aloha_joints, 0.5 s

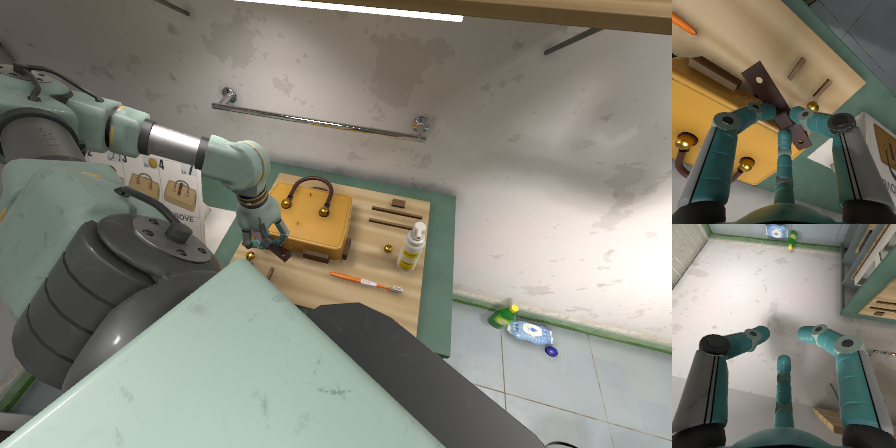R joints 75 65 -43 130 116 -115 6, 479 -299 425, 60 13 -79, -4 99 13, 38, tips 0 -27 147, 23 13 146, -23 13 146. L joints 31 91 -66 129 88 -75 67, 258 436 109, 0 0 -100, -100 -4 0, 23, tips 0 16 146, 18 -9 146, -20 -10 146. Torso joints 418. Base. Head 42 53. Camera 79 50 694, 44 40 -80, 67 -74 0
[0.546, 1.593, -1.146, 2.254, 1.538, -1.302, 1.164, 0.16, 0.000, 0.016, 0.146, 0.018, -0.009, 0.146, -0.020, -0.010, 0.146, 1.310, 1.131, -0.755, 2.266, 2.018, -2.014, 0.110, 0.26, 0.000, -0.027, 0.147, 0.023, 0.013, 0.146, -0.023, 0.013, 0.146, 0.418, 0.000, 0.000, 0.000, 0.736, 0.924]

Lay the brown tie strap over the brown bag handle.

[0.741, 1.398, -1.083, 2.038, 1.763, -1.587, 0.433, 0.06, 0.000, 0.010, 0.143, 0.006, -0.004, 0.142, -0.008, -0.005, 0.141, 1.309, 1.132, -0.755, 2.268, 2.017, -2.013, 0.110, 0.27, 0.000, -0.028, 0.147, 0.023, 0.013, 0.147, -0.023, 0.014, 0.147, 0.418, 0.000, 0.000, 0.000, 0.734, 0.924]
